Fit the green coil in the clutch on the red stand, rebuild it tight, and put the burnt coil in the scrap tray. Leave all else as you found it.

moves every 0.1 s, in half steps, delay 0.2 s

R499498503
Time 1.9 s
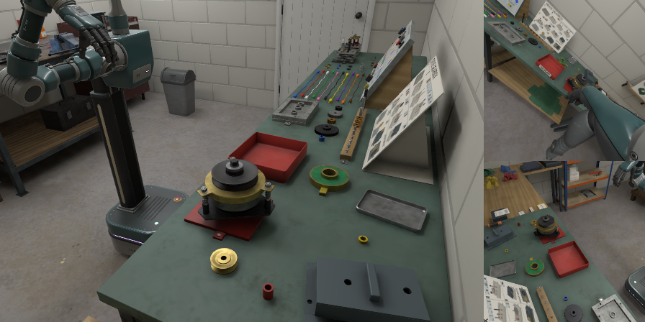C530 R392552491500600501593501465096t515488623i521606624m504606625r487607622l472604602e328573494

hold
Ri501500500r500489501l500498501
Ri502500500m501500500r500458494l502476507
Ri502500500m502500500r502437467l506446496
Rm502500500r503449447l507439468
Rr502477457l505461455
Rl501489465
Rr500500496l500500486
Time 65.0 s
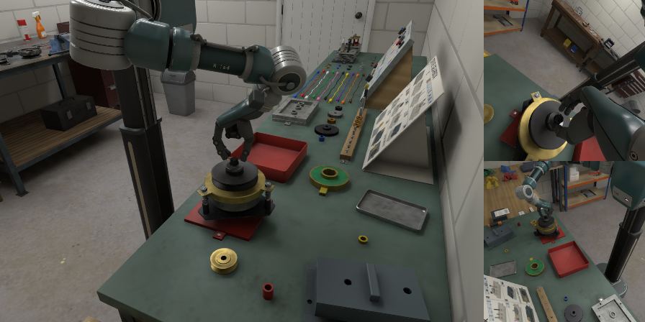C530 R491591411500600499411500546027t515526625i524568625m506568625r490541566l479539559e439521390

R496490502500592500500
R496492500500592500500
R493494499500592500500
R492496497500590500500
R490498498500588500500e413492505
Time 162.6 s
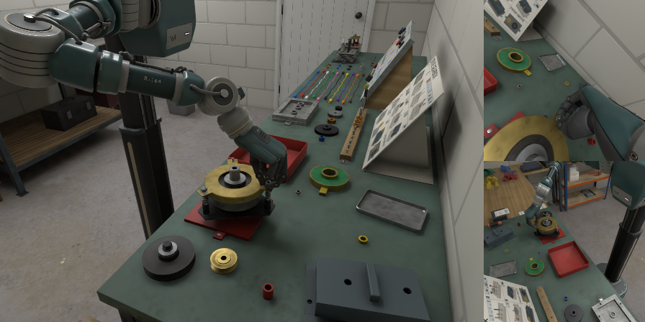C530 R509604401499600500598501483005t516536624i524558626m506554626r490542557l478541551e410526389

R499498507500436500500
R499500507503434501500
R499500507503432501500e532504498
R499498507503430501500
R498498505501416502500
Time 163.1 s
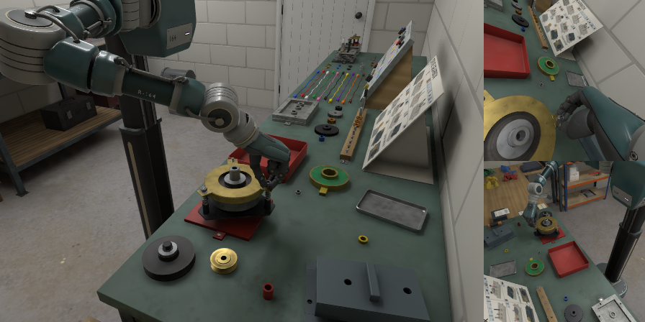C530 R510604401500600499593501537005t516536624i524558626m507554626r490542556l478542551e412525389

R498500505501398502500
R498500505500382500500e602522508
R498500505500374500500
R497500504500370500500
R497500504500370500500e620508530
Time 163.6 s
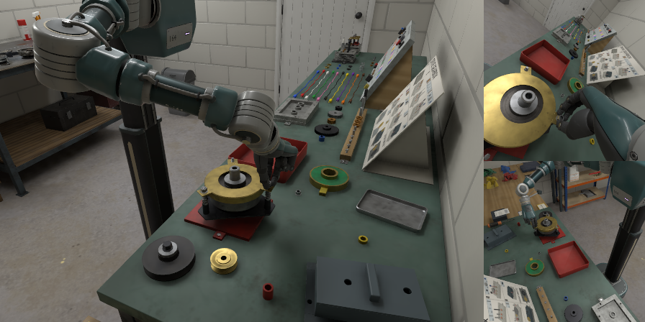C530 R510604402500600500540500592005t515536624i524557626m507554626r490542556l478542551e427529389

R497500504498370501500
R496500502498372501500
R496500502498382501500t500507498i499495499m500497499e568494529
R498500501498398501500t499500500i500499500m500499500
R498500501498430501500t500499500i500501500m500501500
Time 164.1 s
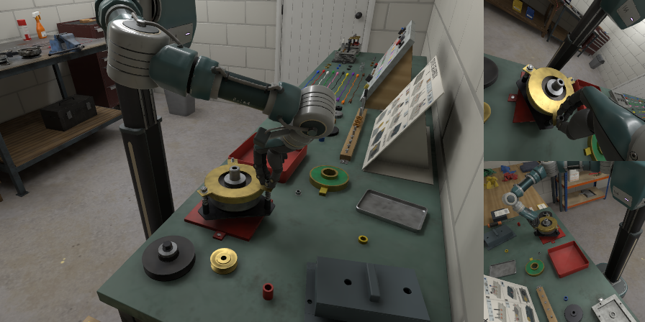C530 R510604402500600501435499576005t516536625i524557626m507554626r490542556l478542551e453531396

R498500501500466500500t500498500i500502500m500502500
Rt500498500m500503500
R498500501500502500500t500498500i500503500m500504500
R498500501498520501500t500494500i500506499m500512500r500500503l500499503
R499498503498546501500t500496499m500513499r500499504
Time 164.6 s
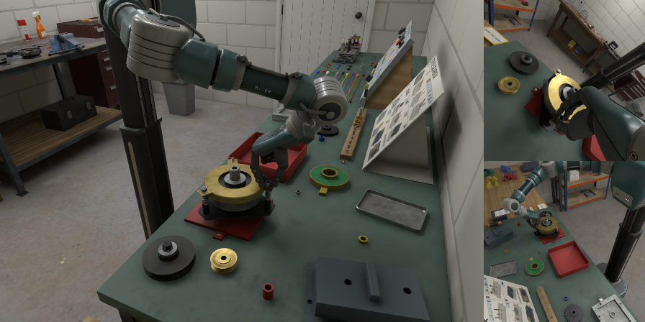C530 R510604402499600501406499534009t515533625i524559626m506555625r490542556l478542551e459529398

R499498503499578498500t500498500m500508500r500497504l501498506e476506487
R497498504499606498500m500501500r500499505l500499503
R498498501500622500500l500500503
R497498504500628500500i499500500m500498500r500501503l500500502e413504469
R497498504500630500500r500500502
